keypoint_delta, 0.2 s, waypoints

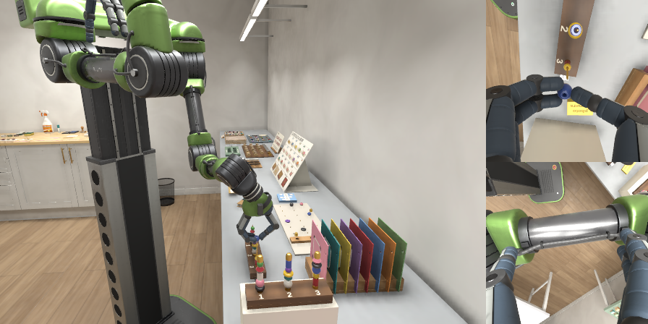R -339 -123 736, 0 100 0, 79 0 -61, 126, tips 0 -75 146, 12 74 147, -12 74 147. L 37 457 744, -1 100 0, 99 1 17, 8, tips 0 13 130, 12 -12 131, -12 -12 131. Base. Camera 1437, 0 27 96, 100 1 0

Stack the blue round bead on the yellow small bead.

R500500500 L503504510492500488501499490t500499499i500501500m500502499 B500500500
